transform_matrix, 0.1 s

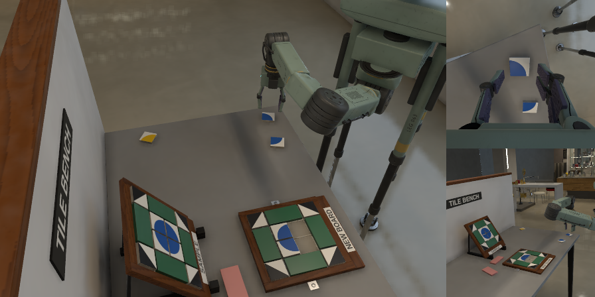R 337 -313 65, 0 1 -100, -52 86 0, 63. Base. Camera 1327 211 885, -58 -44 -69, -60 80 0
matrix: -0.856 -0.517 0.002 0.337 -0.517 0.856 0.005 -0.313 -0.004 0.003 -1.000 0.065; gripper: 0.063
base: 0.000 0.000 0.000

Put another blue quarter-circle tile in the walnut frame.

matrix: -0.857 -0.516 -0.003 0.337 -0.516 0.857 -0.002 -0.313 0.004 -0.001 -1.000 0.058
